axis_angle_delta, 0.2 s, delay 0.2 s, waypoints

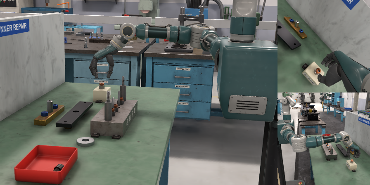R 590 -415 111, 2 -1 -100, 97 25 2, 36, tips 15 21 124, 21 72 126, 4 73 125, -13 73 122, -27 75 110. Base. Camera 172 1201 450, 15 -96 -24, -99 -16 2

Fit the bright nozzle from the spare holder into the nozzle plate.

position: 0.0 0.1 0.0; gripper: 3.6; thumb: 0.0 0.0 0.0; index: 0.0 0.0 0.0; middle: 0.0 0.0 0.0; ring: 0.0 0.1 0.0; little: 0.0 0.0 0.0
base: 0.0 0.0 0.0
